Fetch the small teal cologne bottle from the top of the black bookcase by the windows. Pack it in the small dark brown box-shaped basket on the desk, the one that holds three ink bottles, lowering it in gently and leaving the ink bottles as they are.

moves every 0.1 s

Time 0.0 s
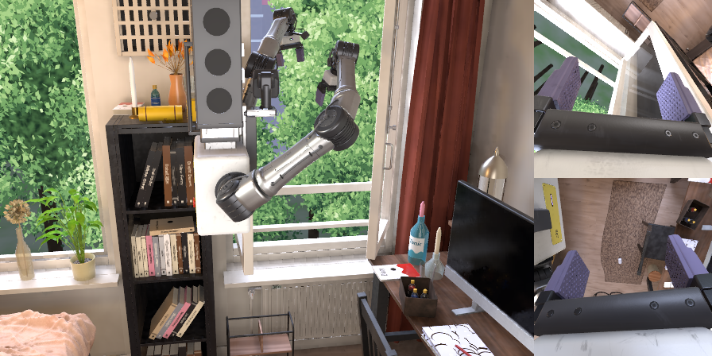C519 R554579669483593533592502540094e547582588 L524557766516599497418512445094e492554702

hold
L501507503501501501500
R500500501501501500497 L503517507501503503500
R501500502 L505529512502504505500
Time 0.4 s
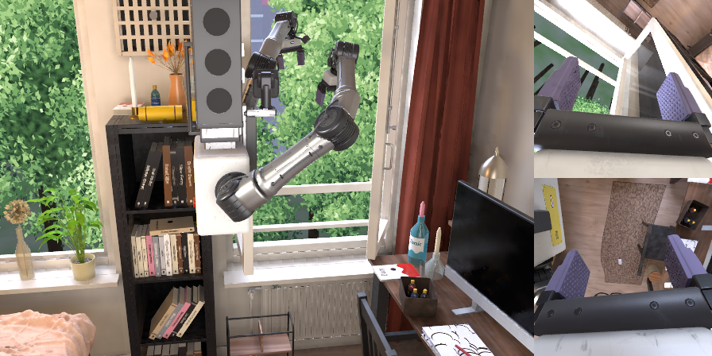C519 R554579669484593534592502539091e547582588 L525562768513599497416510447094e493554702

R501499502501501499496 L507539517503506506500
R501499503501502499500 L508546519504507507500e511505499
R501500503501502499500 L508548520504508508500e511504501
R501500503501502499500 L508550521505508508500e515506502
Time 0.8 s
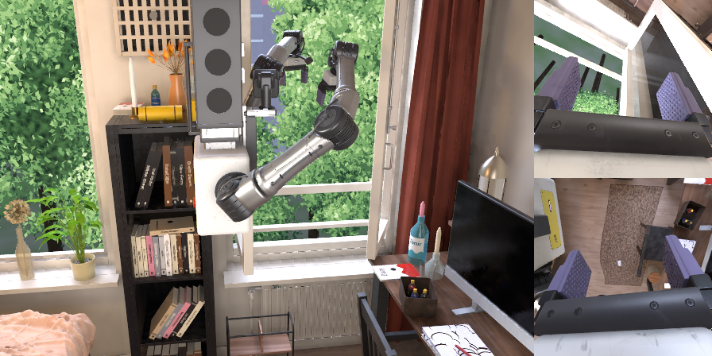C519 R555579670486593535593500537088e547582588 L528582776502600502410503457094e498556701

R502499503502502499497 L509551521505508507500
R502499503502502499500 L508550520505508507500
R502499504502503499500 L508550520504508508500
R501499504502503499500 L508551519504508508500
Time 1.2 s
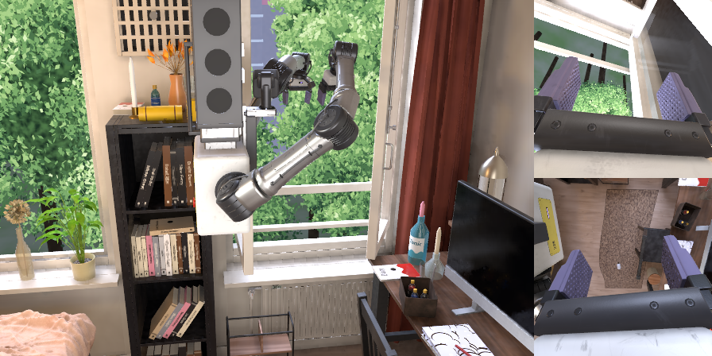C519 R556579672489592538594498533085e547582588 L532604785491599509405494468094e507560704

R502499505502503499496 L508551519505508507500
R502499505502503499500 L508552519505508507500
R502499505503503499500 L508551519504508507500
R502499505503504499500 L508551518504508507500
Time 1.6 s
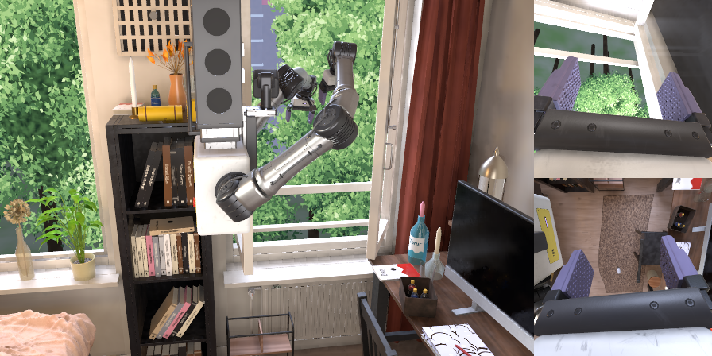C519 R556578674492590542596495529081e547582588 L535626793482597517403486479094e517567708

R503499505502504499497 L507552518505508506500
R502499506502504499500 L507552517505508506500
R502499505503504499500 L507552516504508506500
R502499505503503499500 L507552516504509506500
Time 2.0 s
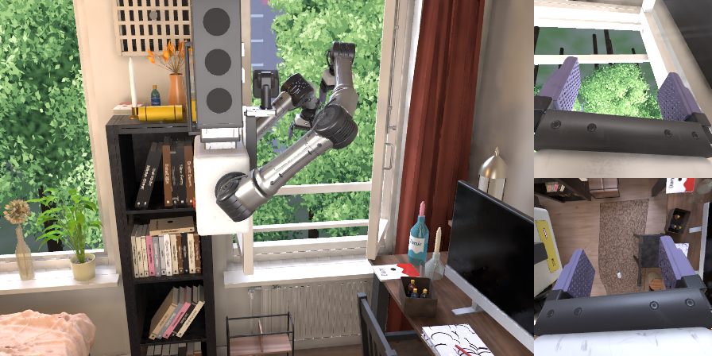C519 R557578676496589546597493523078e546581588 L538649801476594525403477490094e527576714

R502499505503503499496 L507552515504509506500
R502499506503504499500 L506553515504508506500
R502499505502504499500 L506553514504509505500
R502499505502504499500 L506553513504509505500
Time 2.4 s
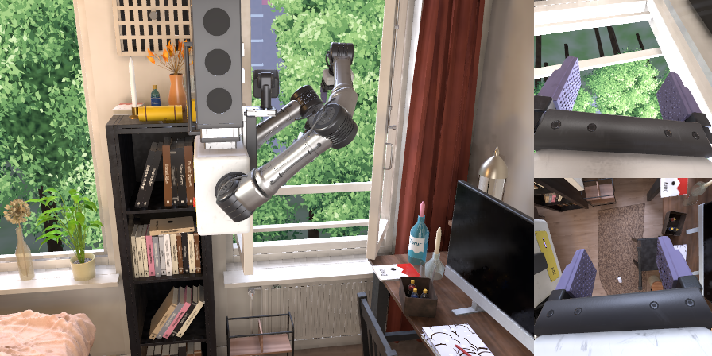C519 R558577679500587549598491517074e546581588 L540672807471590534405469502094e537588722

R502499505503503499497 L506553512504509505500
R502499505503503499500 L506553512504509505500
R502499506503504499500 L506553511504509504500
R502499506502504499500 L505554510504509504500
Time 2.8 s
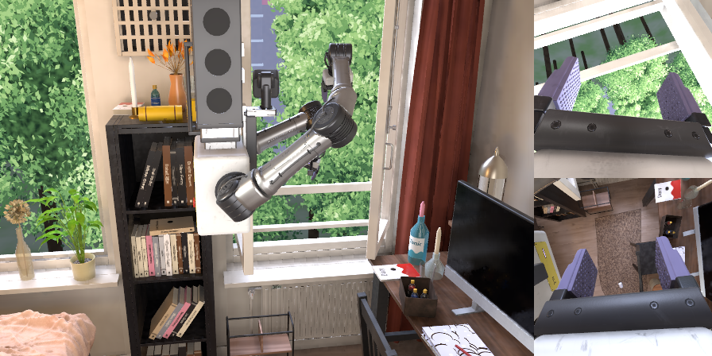C519 R559577681504585552599489511071e546581588 L543696812470585543409461512094e545604728

R501498505502504499496 L505554509504509504500
R501498505503504500500 L504555508503509504500
R502499505503504500500 L503554506503509504500
R502499505503503499500 L503554505503510503500e509551502
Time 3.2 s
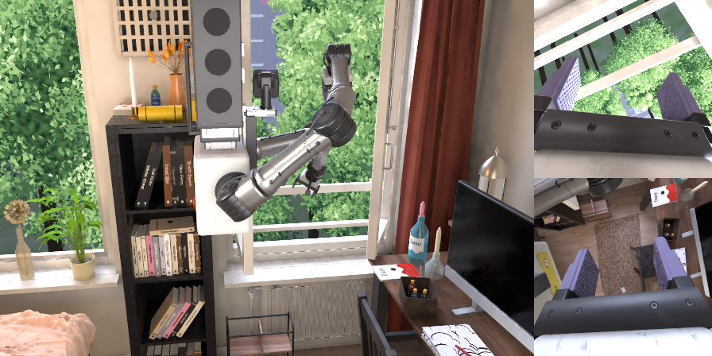C519 R560576683507583555599488505067e545580588 L544719815471581551414455522094e551624732

R501499505502503499496 L503555504503510503500e506552502
R501499505502504500500 L502555503503510503500e503550503
R501499505503504500500 L501555501502510502500e500552500
R501498505503504500500 L500555499502510502500e497551499
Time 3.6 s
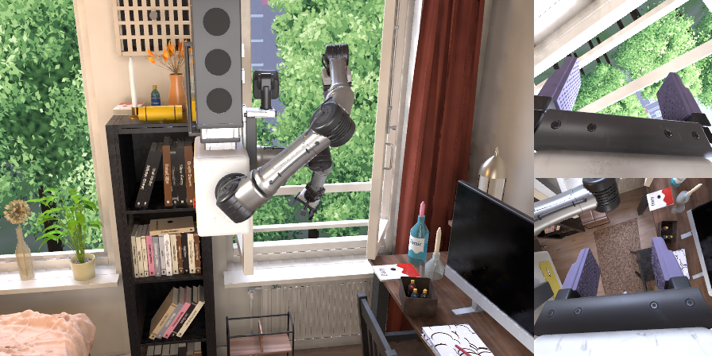C519 R560576685511581558599488499063e545580589 L544743816475578558420450533094e552647732

R501498505503504500497 L500555497502510502500e494550498
R501499506502504500500 L499555495501510501500e491550497
R501499505502504500500 L498555492501510501500e488550493
R501498505503503500500 L497553491501510500500
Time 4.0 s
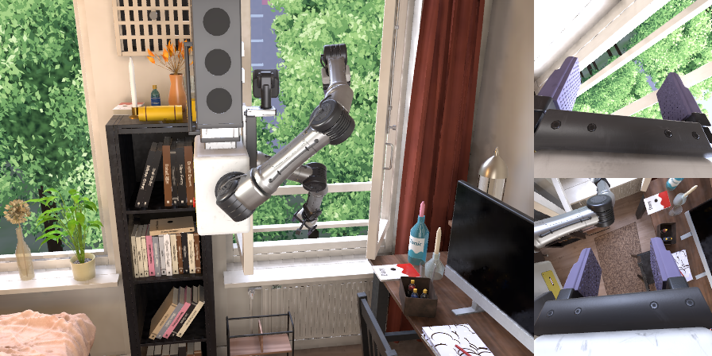C519 R561575688514579560599488493060e544578589 L544767814482576563427447543094e548669730

R501499505503503500496 L496554488500510500500
R501499505503504500500 L494554485500510499500
R500499505502504500500 L494553482499510499500
R500499505502504500500 L492551480499510498500
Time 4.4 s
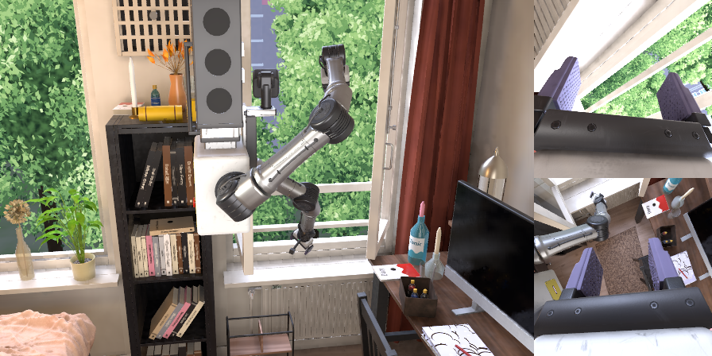C519 R561574690517576562598488487056e544578590 L541790807492576564434448554094e540690727

R500498506503504501500 L491548478498510498500
R500498505503504501500 L489548474497509498500
R500498505502504501500 L488546472497509497500
R500499504502503501500 L486544469497510496500
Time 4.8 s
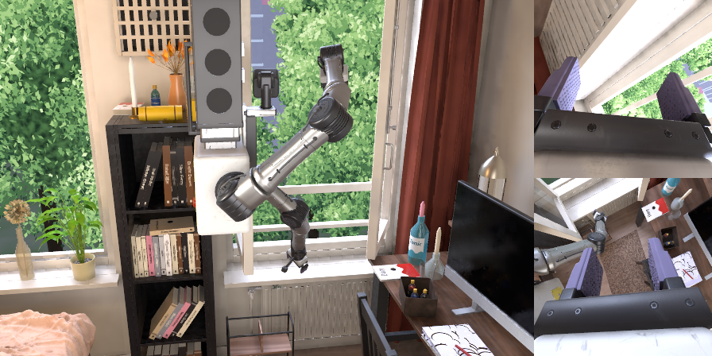C519 R561574692520575564598490481056e543577591 L536811796503579561440452564094e528706722

R500499504503503501500 L485542466496510495500
R500499504503504501500 L484540464496509495500
R499498505502504501500 L483537462495509495500
R499499504502503501500 L482535459494509495500
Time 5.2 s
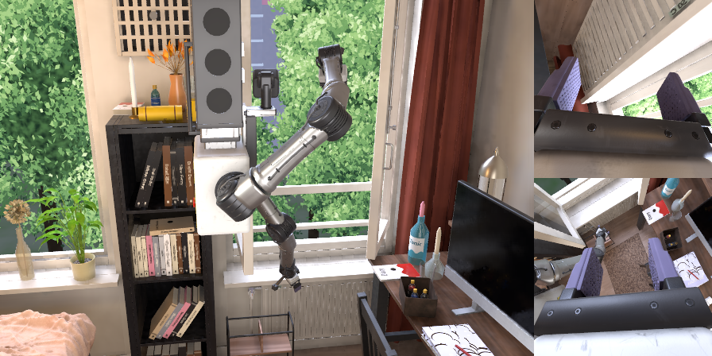C519 R561573694522572565597493475056e542576591 L529828780517582554446462575094e513719714

R500499504502503501500 L482532458494508495500e469520484
R500499504502503501500 L481529456494508494500e469517484
R499499504502503501500 L481527455494508494500e469515484
R498499503502502502500 L479525454493508494500
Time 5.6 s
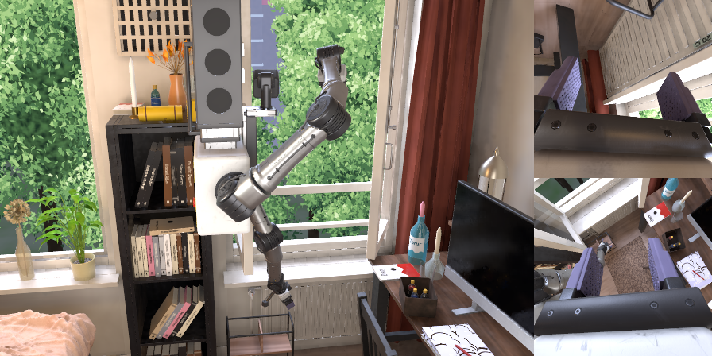C519 R561573696524571566596495471056e542576592 L520840761530585544453473584094e499727707

R498499502502502502500 L478522453493508494500
R499498502 L478519453493508493500
R499499502501502501500 L478518451492508493500
R499500502 L478516451492507494500
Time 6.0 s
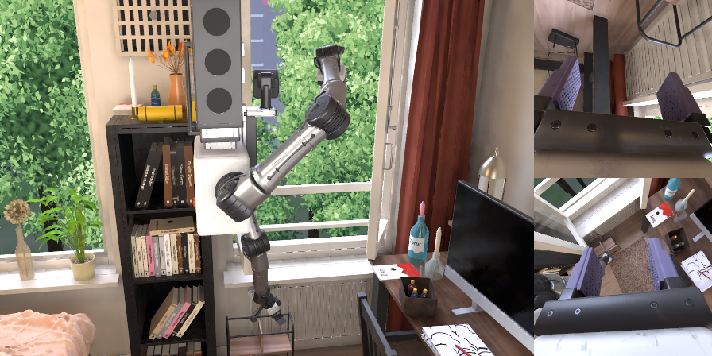C519 R560572697524570567595498468056e541575592 L511849740543585530462487591094e486731702

R499500502501501501500 L478514451492507494500e476506499
R499499502501501501500 L479512452492507493500e476505503
L480509457493506494500
L484507466494505496500
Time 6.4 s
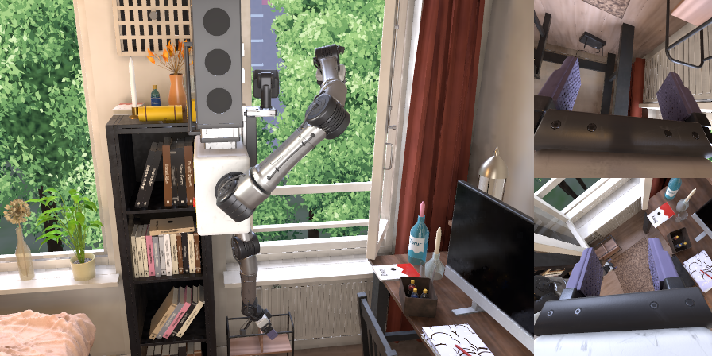C519 R560572697524570568594499467056e541575593 L502853720552584516470500595094e476733702

R500500501 L489505475496504497500
R500500501501501501500 L494502487497502498500
hold
R500500500500500500500
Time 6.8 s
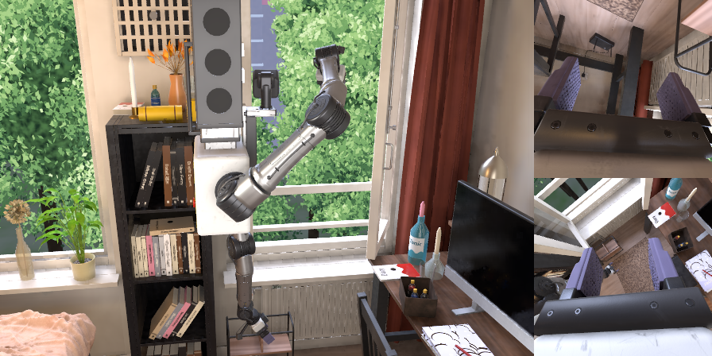C519 R560572697524569568594501466056e541575592 L500854715555583512472504596094e471734704

R500499500
hold
R500500500 B498500503
B492500511
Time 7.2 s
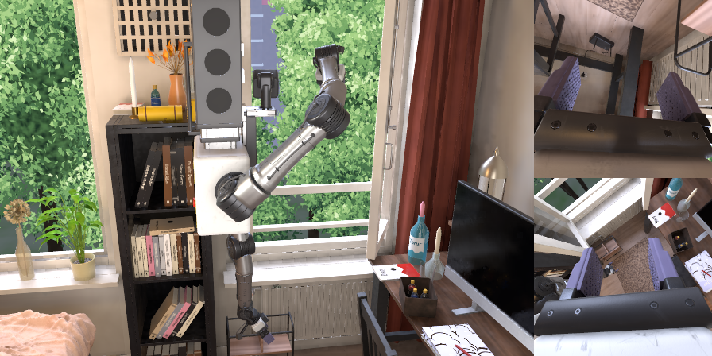C519 R559572698523569568594500467056e541575593 L499854715555583512472505596094e471734704

B483500521
B474500532
B466501542
B459503551
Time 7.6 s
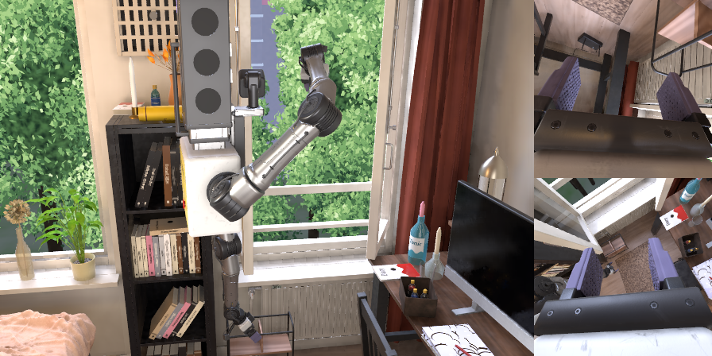C519 R542572707516570570597500477056e536575599 L480854718553583518462505592094e456734704

B452504559
B446507566
B442511571
L499500502 B438514575
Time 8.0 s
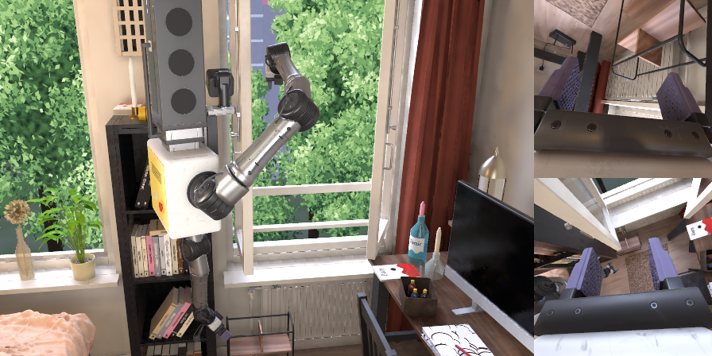C519 R505572723502570572600500498056e522575615 L442854721548583528444504583094e424734702

B436518578
B437523579
B438527580
B441529578
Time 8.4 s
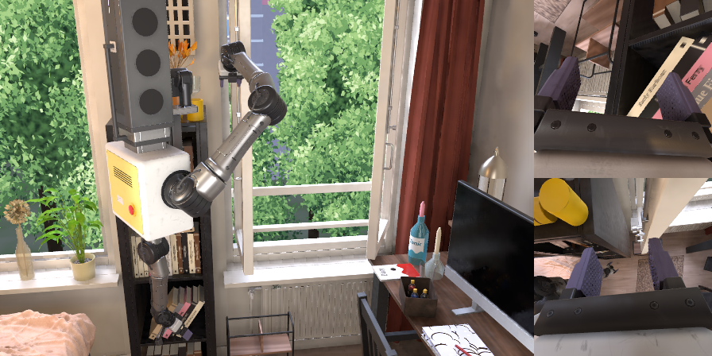C519 R456572737484570570598500521056e498575635 L395854720540583539426504567094e382734697

B446531575
B451532571
B458532564
B465530557
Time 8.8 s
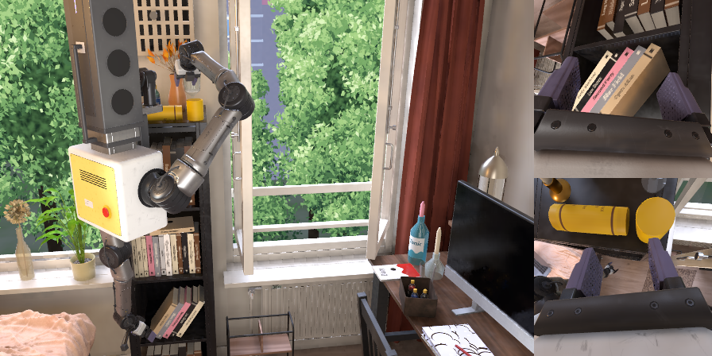C519 R411572745470570565591500541056e473575654 L355854716531583546414504550094e346734689

B471526549
B478522540
B484517530
B490511520
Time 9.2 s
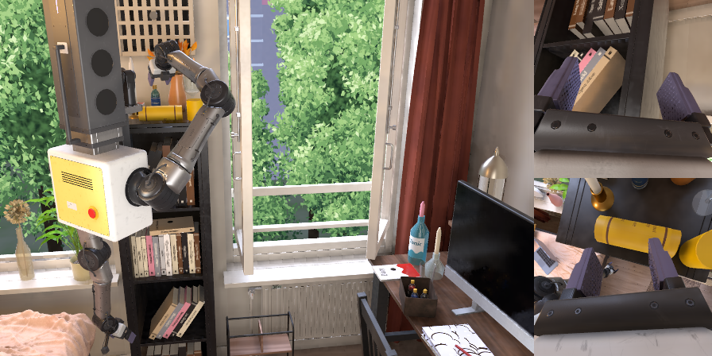C519 R387572747463570562586500551056e457575665 L335854713526583550409504540094e326734684

B496505509
hold
hold
hold
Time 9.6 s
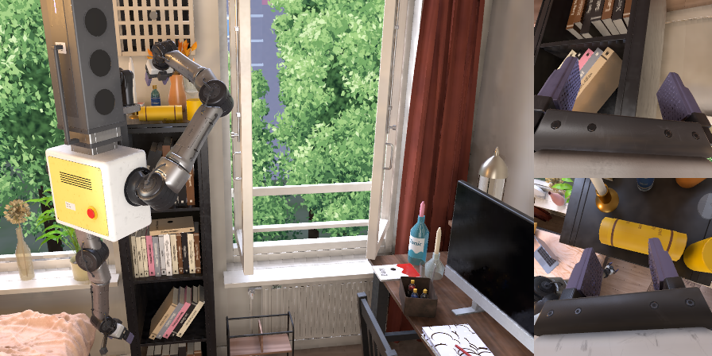C519 R386572747463570562586500552056e455575666 L334854712526583550408505540094e324734683

hold
hold
R499499510502502501500
R498499521504503502500
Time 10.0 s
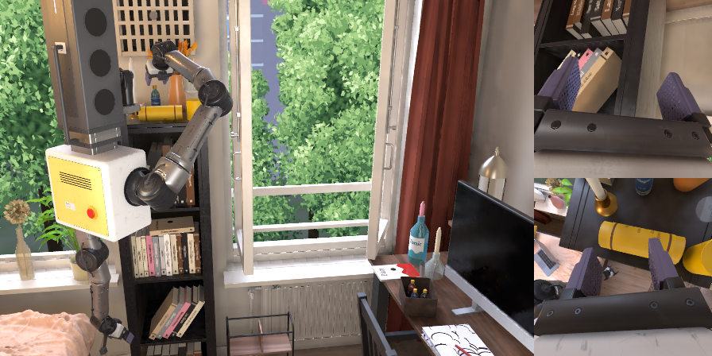C519 R385572750463568563587500550056e454575667 L334854712525583550408504539094e324734683

R497499533506505503500
R496500541508506504500
R493502546509507504500
R491504547509507504500
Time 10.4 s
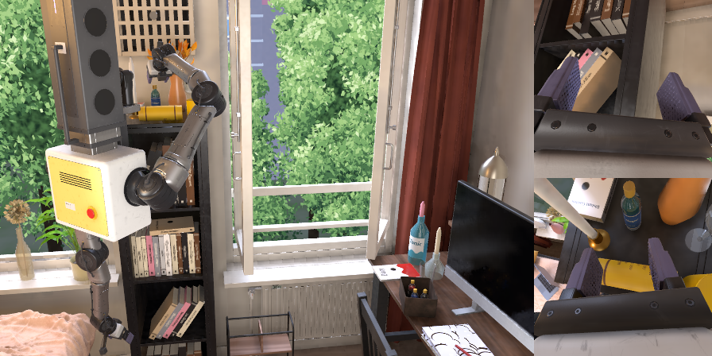C519 R383572768466558574591500542056e447577675 L334854712525583550408504539094e324734683

R490506543508506504500
R491507536507505503500
R493507525505504502500
R495505516
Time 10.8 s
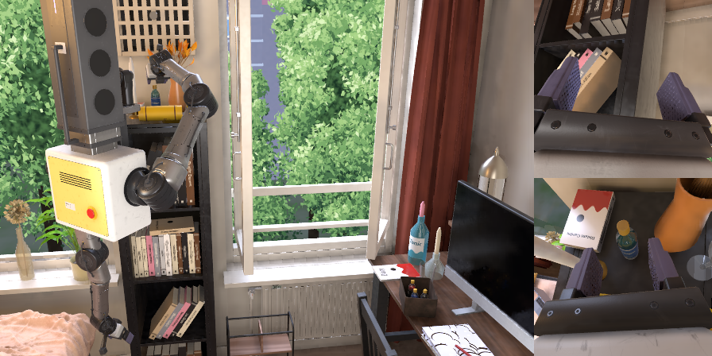C519 R379575782469551580593500536056e439580682 L334854712525583550408504539094e324734683

R498503508
R499501503501500500500
hold
hold
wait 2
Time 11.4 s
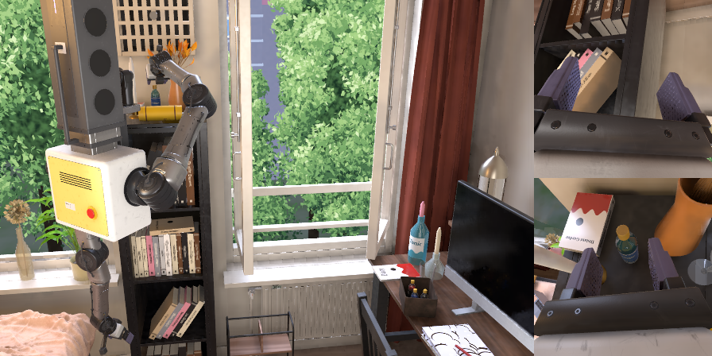C519 R379576783469550581593500536056e438581684 L334854712525583550408504539094e324734683

R498504506500500500493
R495509513500500500487
R492513519
R491513522500501500485
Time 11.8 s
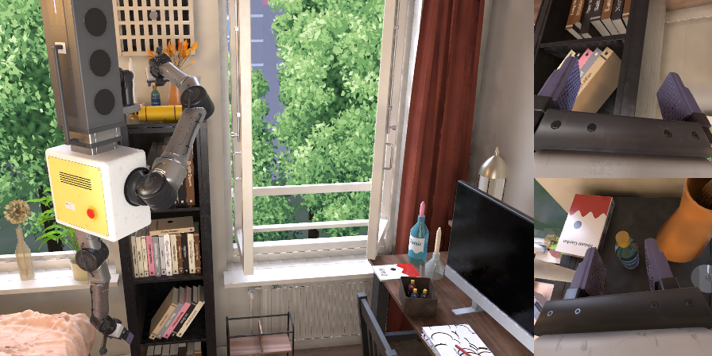C519 R377579788469550581593500536045e435583687 L334854712525583550408504539094e324734683

R491512521
R492510519
R494507515
R496505510
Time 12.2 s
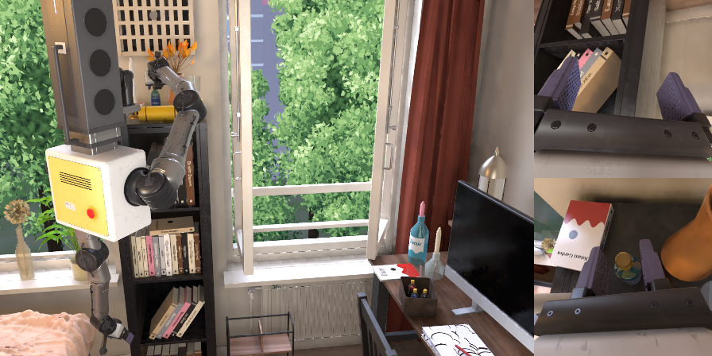C519 R373583796469550581593500536039e427588693 L334854712525583550408504539094e324734683

R498502505
hold
R500500500
R501500500500500500461
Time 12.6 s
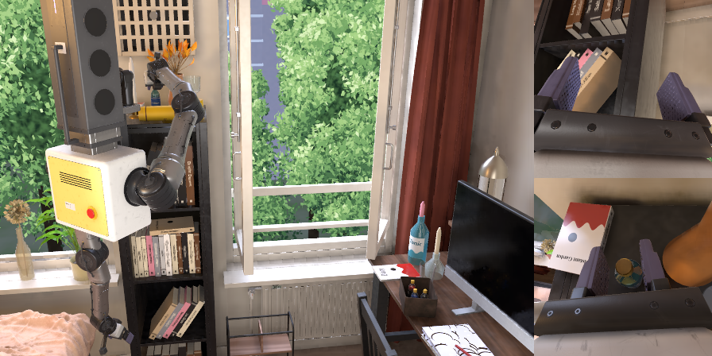C519 R373584798469550581593500536039e426589694 L334854712525583550408504539094e324734683

hold
hold
hold
hold
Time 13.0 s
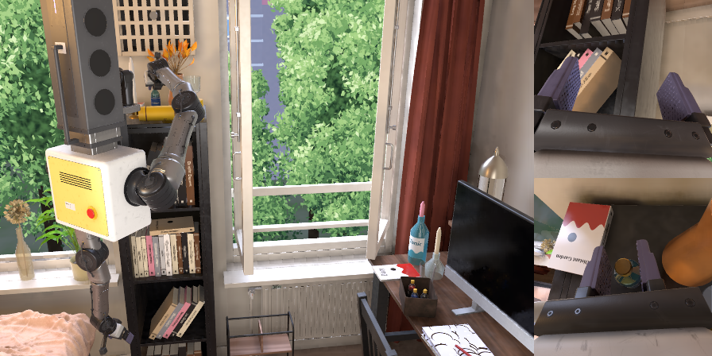C519 R373584798469550581593500536028e426589694 L334854712525583550408504539094e324734683

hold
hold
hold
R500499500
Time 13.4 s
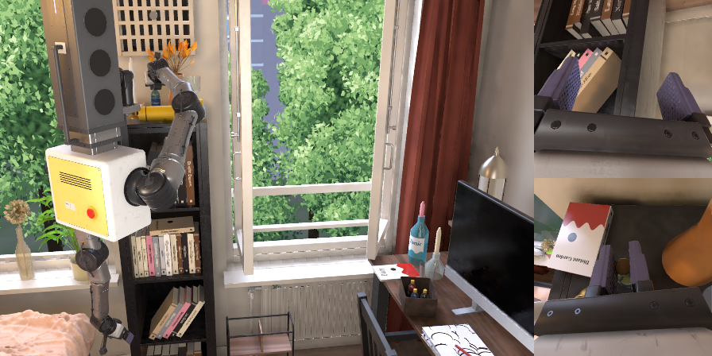C519 R373584798469550581593500536017e426589694 L334854712525583550408504539094e324734683

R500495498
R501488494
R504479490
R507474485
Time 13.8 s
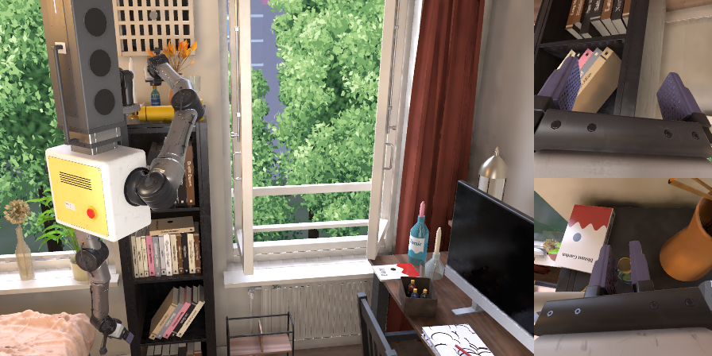C519 R374577794469550581593500536018e426586692 L334854712525583550408504539094e324734683

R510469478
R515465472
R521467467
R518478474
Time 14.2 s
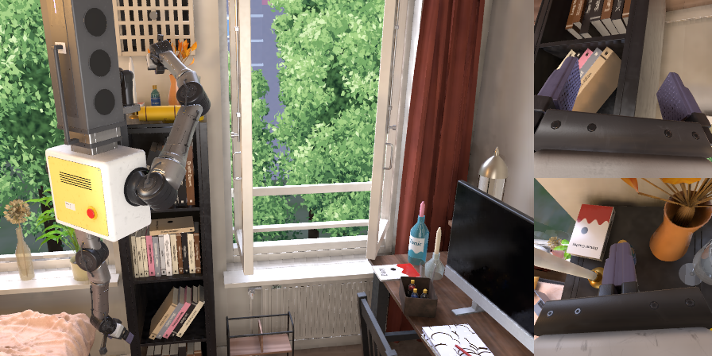C519 R382563782469550581594500535000e433579684 L334854712525583550408504539094e324734683

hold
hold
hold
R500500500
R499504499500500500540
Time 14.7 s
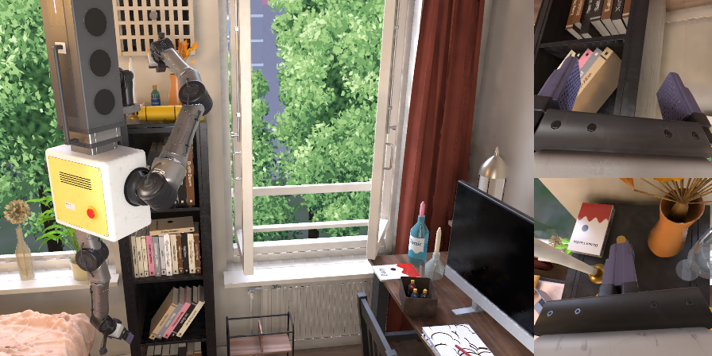C519 R382563781469550581593500536000e435578682 L334854712525583550408504539094e324734683

R498512497500500500540
R496521499500500500540
R493526503500500500540
R492524507500499500540
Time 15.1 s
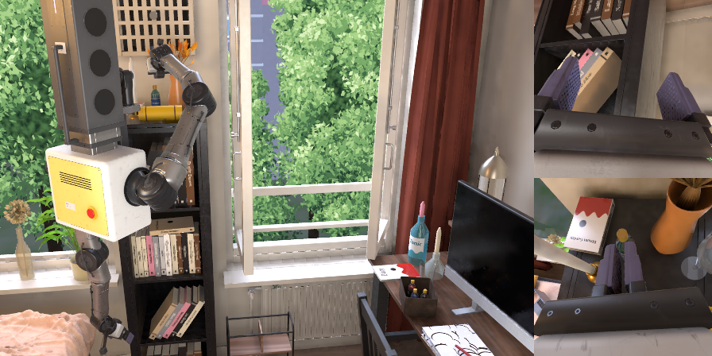C519 R380571781469550581593500536012e438579682 L334854712525583550408505539094e324734683

R494516509500499500540
R496508508500500500535
R498503504
hold
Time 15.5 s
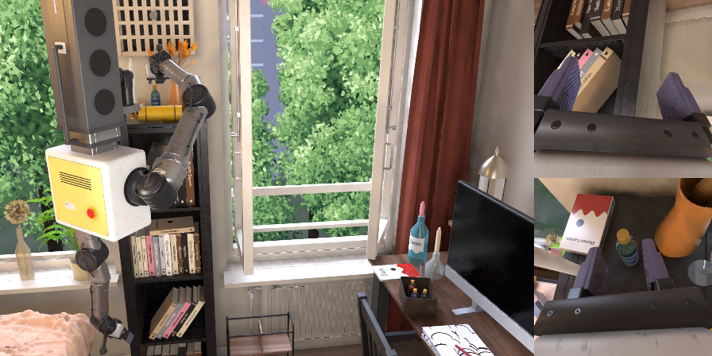C519 R378575784469550581593500536048e437581684 L334854712525583550408504539094e324734683

hold
hold
R497505506500500500493
R495510512500500500487
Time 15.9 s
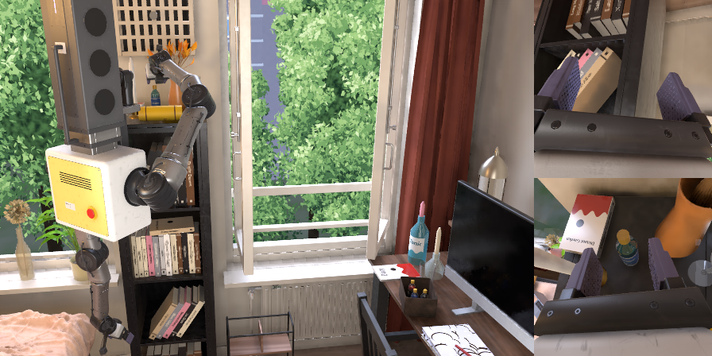C519 R378576784469550581593500536056e437582685 L334854712525583550408504539094e324734683

R493513517
R492514519500500500483
R492513520
R493511518
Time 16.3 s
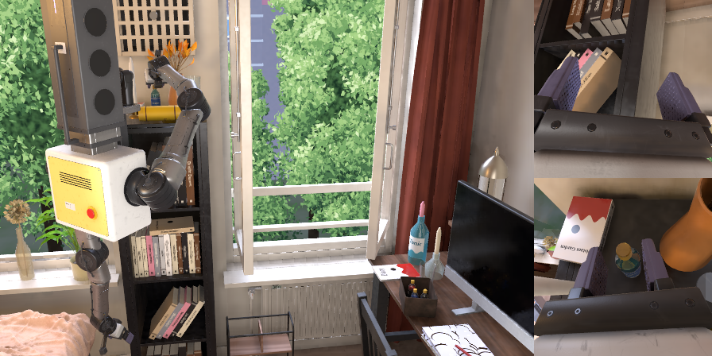C519 R375582792469550581593500536039e431586691 L334854712525583550408504539094e324734683

R494507513
R496504509
R499502505501500501500
hold
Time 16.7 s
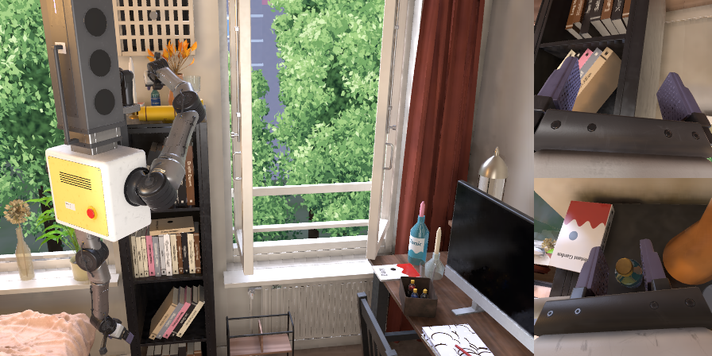C519 R373584797469550581593500536039e427589694 L334854712525583550408504539094e324734683

hold
R499499500500500500460
hold
hold
